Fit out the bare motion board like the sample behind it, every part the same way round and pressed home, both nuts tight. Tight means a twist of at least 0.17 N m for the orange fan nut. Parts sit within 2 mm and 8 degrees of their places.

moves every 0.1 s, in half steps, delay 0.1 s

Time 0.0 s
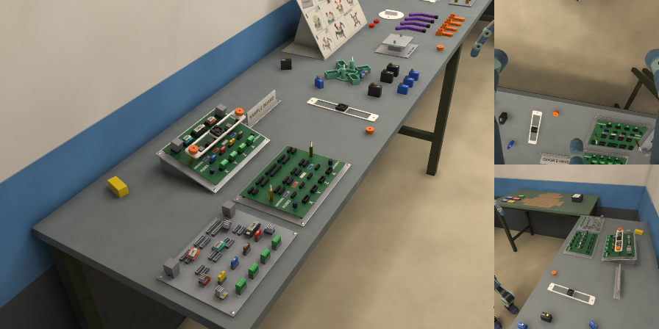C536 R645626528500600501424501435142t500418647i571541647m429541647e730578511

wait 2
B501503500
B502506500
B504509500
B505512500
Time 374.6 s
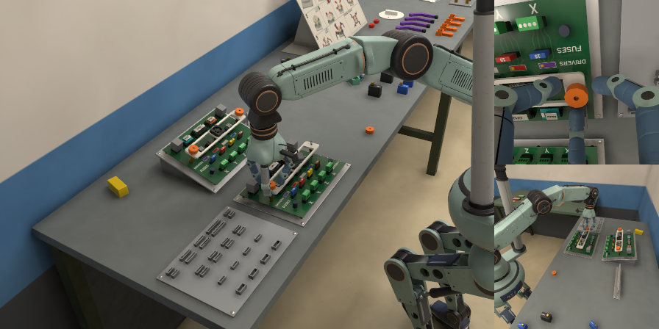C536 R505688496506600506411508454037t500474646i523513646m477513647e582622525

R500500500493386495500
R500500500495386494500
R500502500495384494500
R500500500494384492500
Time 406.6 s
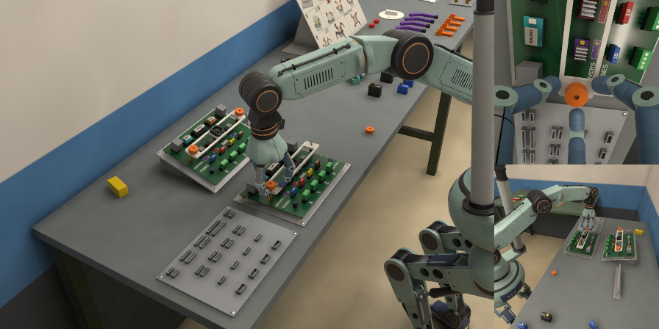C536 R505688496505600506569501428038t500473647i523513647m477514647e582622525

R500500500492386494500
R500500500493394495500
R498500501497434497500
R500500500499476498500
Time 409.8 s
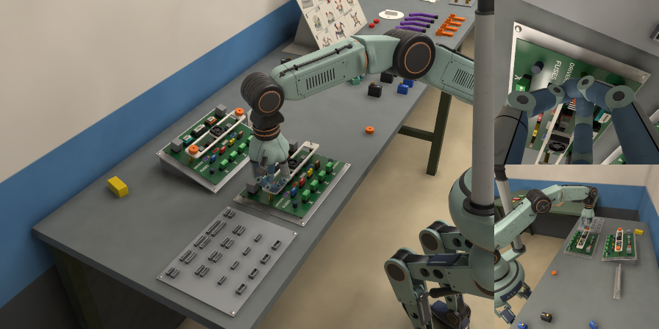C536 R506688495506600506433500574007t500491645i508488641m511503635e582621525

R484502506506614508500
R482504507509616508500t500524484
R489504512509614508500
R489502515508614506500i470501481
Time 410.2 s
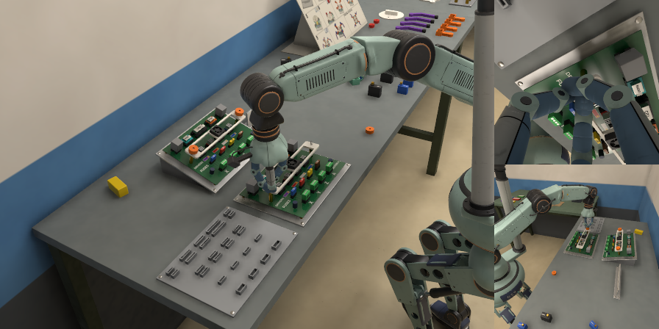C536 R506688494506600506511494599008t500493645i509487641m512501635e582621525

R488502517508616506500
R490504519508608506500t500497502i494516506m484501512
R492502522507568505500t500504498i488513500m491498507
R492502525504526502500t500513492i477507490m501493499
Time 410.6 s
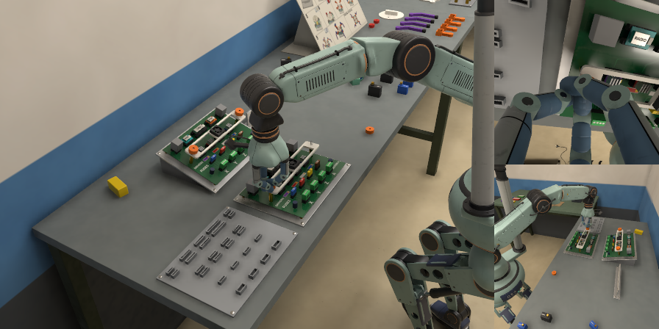C536 R505688493505600505579493561007t500494645i510485642m510500636e582622524

Rt500523484i467502478m511489488
hold
Rt500520485i469501479m510490489
Rt500511491i477505487m501496497
Rt500493499i496515499m483507507
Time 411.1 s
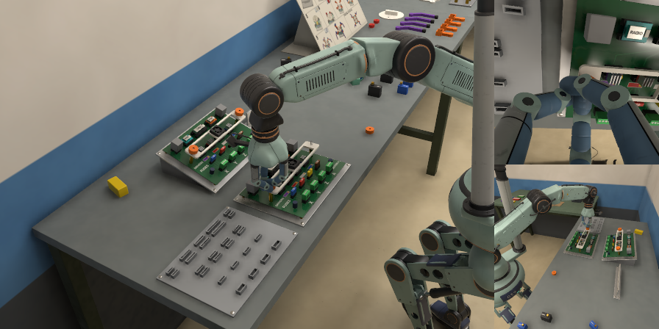C536 R505688493505600505582493557007t500495644i509485641m512500635e582622524

Rt500480502i512524505m469515511
Rt500478503i514526506m468515512
Rt500480503i513525507m467515512
Rt500494501i512519505m471514509
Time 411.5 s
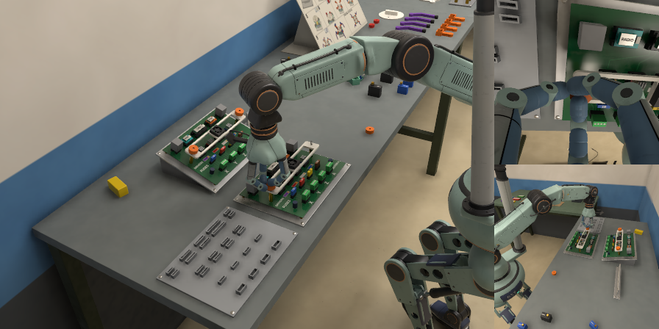C536 R504687496505600506582493557012t500479646i515496642m495504639e582622525

Ri504508501m471516509
Ri500503500m469517510
Ri498500500m470517509
Rt500501500i498499500m475515508
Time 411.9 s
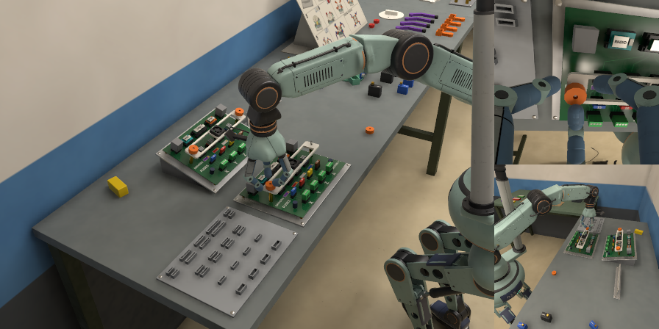C536 R504686497505600506582493556033t500473647i524514646m483508641e582622525

Rm505498500
Rm516492498
hold
Rm509495498
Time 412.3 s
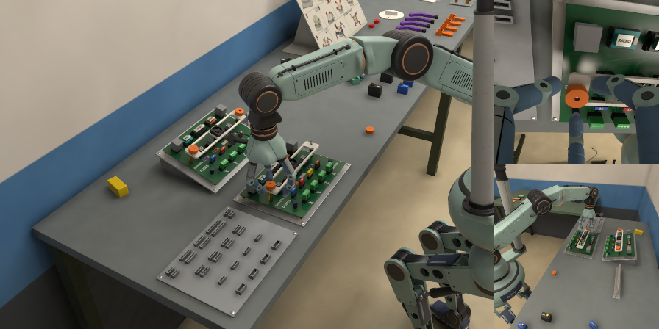C536 R505688496505600506582492557043t500474647i522513646m468518649e582622525

Rm504498499
hold
hold
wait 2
R500500500500498500500i501500500
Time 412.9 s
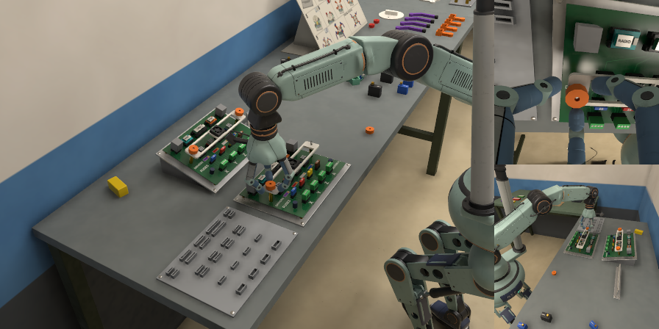C536 R505688496505600506582492557036t500474647i522513646m477513647e582622525

hold
R502500499499494498500
R500500500499484498500
R500500500496448498500
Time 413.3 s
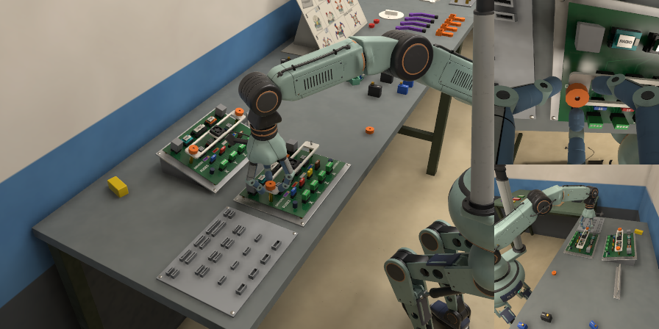C536 R505688496506600506579492560037t500474647i523513646m477513647e582622525

R500500500495408497500
R500500500495390494500
R500500500494386492500
R500500500492386494500
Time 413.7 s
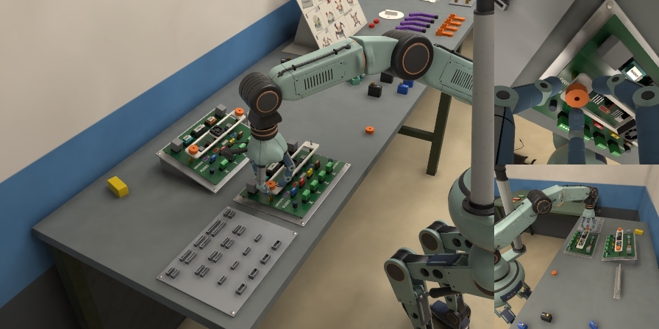C536 R505688496506600506523492597037t500474647i523513646m477513647e582622525

R500500500493384495500
R500500500493386495500
R500500500494384492500
R500500500494386492500
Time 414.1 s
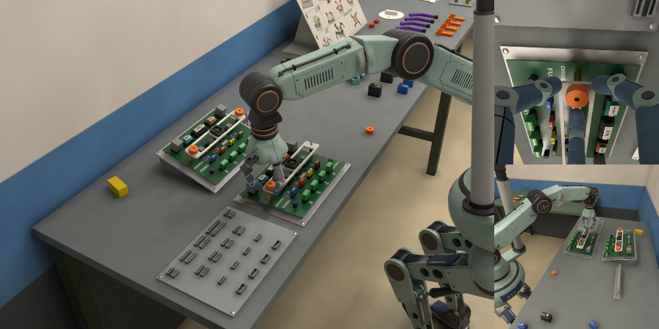C536 R505688496505600506441498581037t500474647i523513646m477513647e582621525

R500500500493384495500
R500500500493384495500
R500500500494384492500
R500500500494384492500
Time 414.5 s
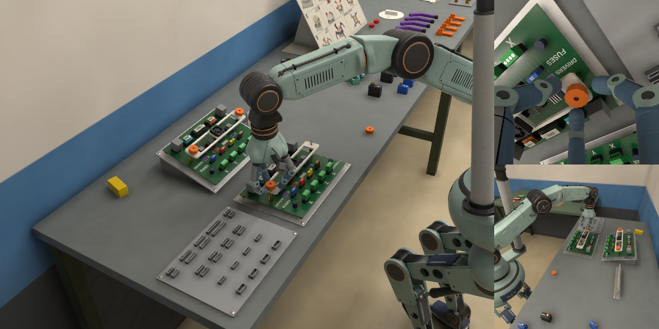C536 R505688496505600506400505506037t500474647i523513646m477513647e582621525

R500500500493388495500
R500498500493386495500
R500500500495384494500
R500502500494384492500
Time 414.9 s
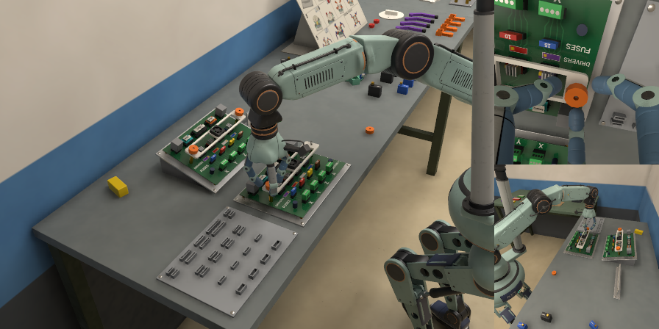C536 R505688496505600506430508429037t500474647i523513646m477513647e582621525

R500500500494384492500
R500500500493386495500
R500500500493384495500
R500498500493384495500
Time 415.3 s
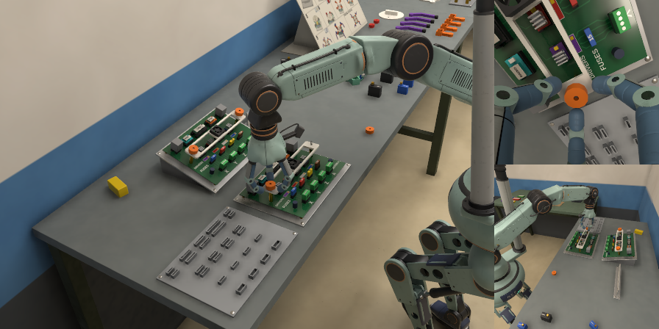C536 R505688496505600506510505401037t500474647i523513646m477513647e582622525

R500500500495386494500
R500500500495386494500
R500500500494386492500
R500500500492384494500
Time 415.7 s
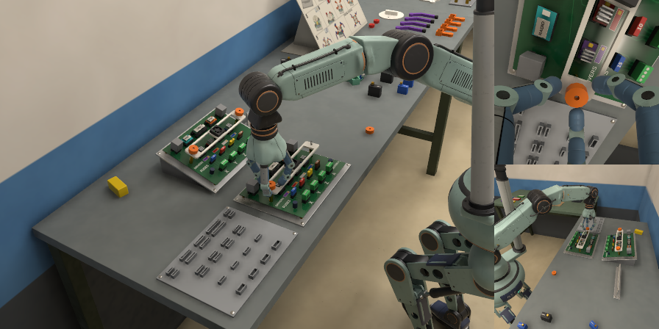C536 R505688496505600506582499443037t500474647i523513646m477513647e582622525

R500500500493392495500
R500500500497432497500
R500500500499476498500
hold
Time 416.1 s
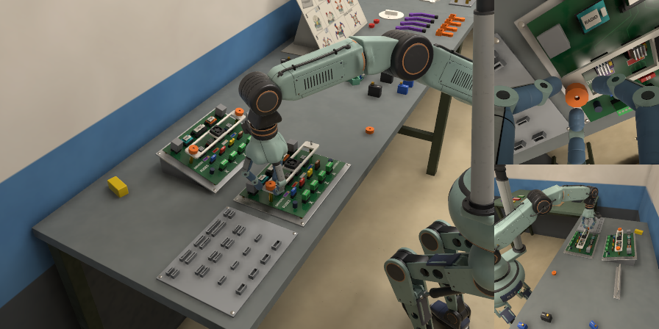C536 R505688496505600506600494501037t500474647i523513646m477513647e582622525

hold
Rt500505500i496498500m505497500
R500498500500502500500
R500498500500504500500t500505500i496498500m505497500
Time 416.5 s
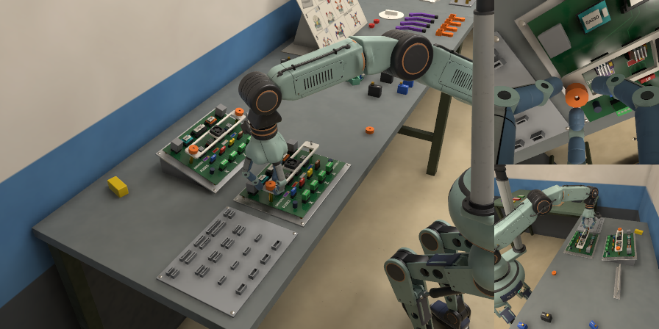C536 R505688496506600506600494503035t500475647i523513646m478513647e582622525

R500500500501506502500t500505500i496498500m505497500
R500500500501510502500t500505500i496498500m505497500
R500500500501520502500t500505500i496498500m505497500
R500500500503556503500t500500499i496497500m501500500
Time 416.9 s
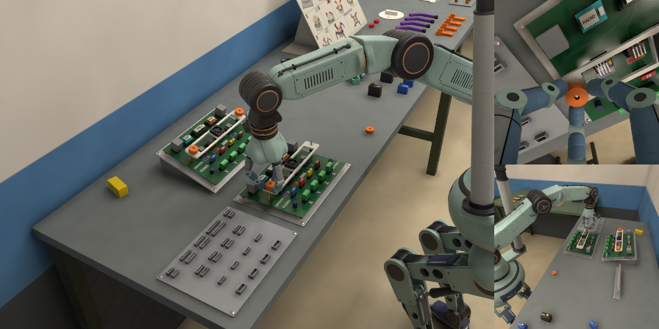C536 R505688496505600506600495496022t500481647i517510647m484509647e582621525

R500500500504594505500t500502499i499499499m503498498
R500502500507612505500t500512495i486493493m514490492
R500502500507616505500t500521490i476489485m524483484
R500500500507614505500t500527484i468485477m531478475
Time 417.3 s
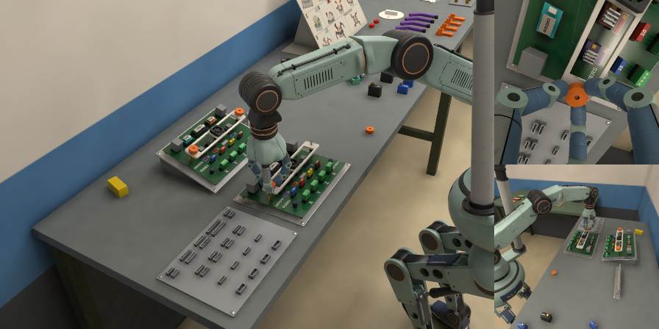C536 R504688496505600506575500433019t500482647i517507646m487511647e582622525

R501500502507616505500t500525486i469490480m524477479
R502498499508614506500t500526484i466493478m523472476
R502498499508614506500i465498479m519468478
R500496497506616508500i466502481m516465478
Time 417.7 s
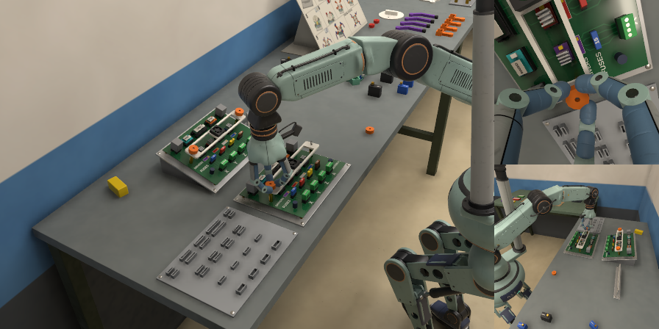C536 R505689497506600507499507400017t500484646i516497643m497518644e582622525

R497496497505616506500t501525485i468505483m513462479
R493494501506614508500t501526484i473509487m508461481
R488492502506616508500t500524486i477499486m510476486
R486494501505614509500m505485492
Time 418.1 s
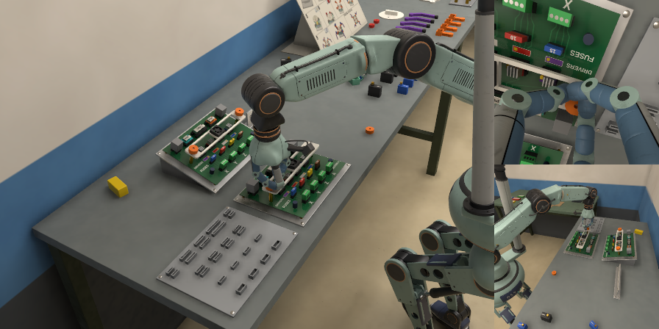C536 R507689496506600507423509437007t500489644i507492639m511506634e582621525

R487494503505616509500t500522487
R487496506506614508500t500522487m505487493
R487496506506616508500t500523486i475501485m505487492
R487496506506616508500t500523486i473502485m506487492
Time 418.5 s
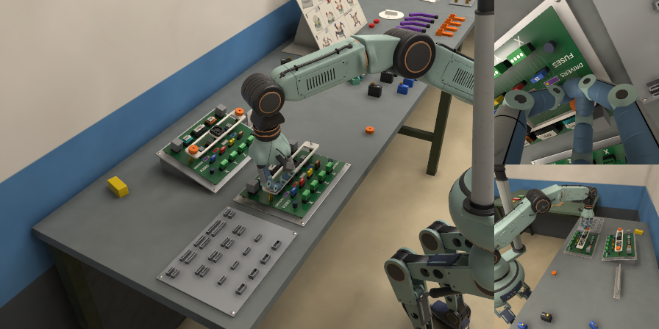C536 R507689496506600506402505518009t500491644i510488639m512502634e582621525

R485498507506614508500t500523486i473502485
R487500506506614508500i472502485m507488491
R487502506508614506500t500525485i471502484
R485502507508616506500
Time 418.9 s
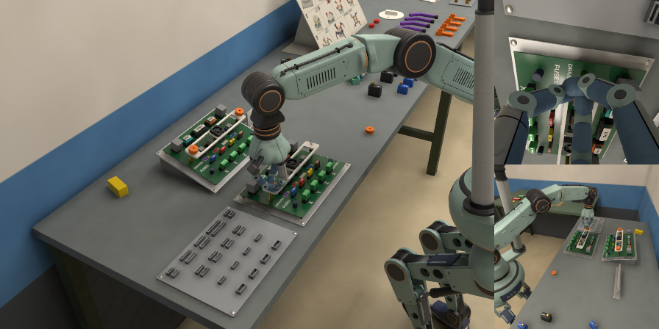C536 R507688495506600506450498586009t500491646i510487640m512501635e582621525

R485502507509614508500
R489504512509616508500t500526483i470501482m509487489
R489504515508616509500t500525483
R487504516508616506500
